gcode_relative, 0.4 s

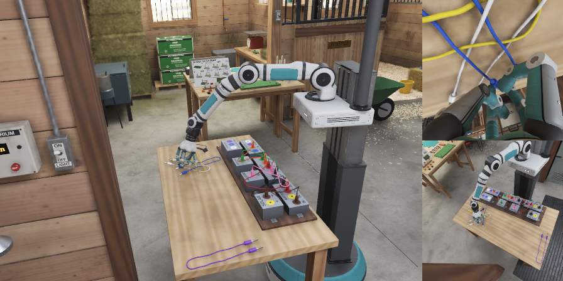R 788 -61 13, 34 23 -91, 74 53 41, 26, tips 0 28 98, 26 -8 108, 13 13 148, -12 12 147, -25 -9 108. Base. Camera 627 1520 891, 0 -91 -42, -100 3 -5

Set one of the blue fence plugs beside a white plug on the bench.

G91 G1 X-1.7 Y-16.7 Z27.6 A0.0 B0.2 C-12.9 S11.6
M100 (thumb) 0.0 0.1 1.0
